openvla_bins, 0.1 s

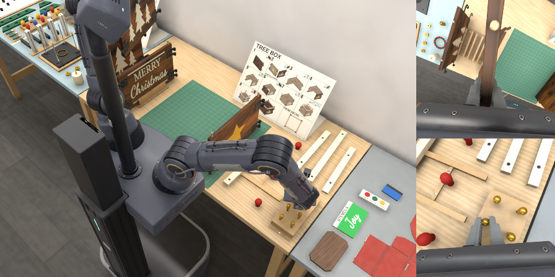R 336 227 1445, 9 18 98, 98 15 -12, 13. L -296 -566 1532, -2 65 76, 93 28 -22, 15. Base. Camera 1313, 1 -64 -77

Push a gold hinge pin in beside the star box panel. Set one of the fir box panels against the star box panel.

128 128 128 128 128 128 0 138 130 126 128 113 111 0 128 128 128
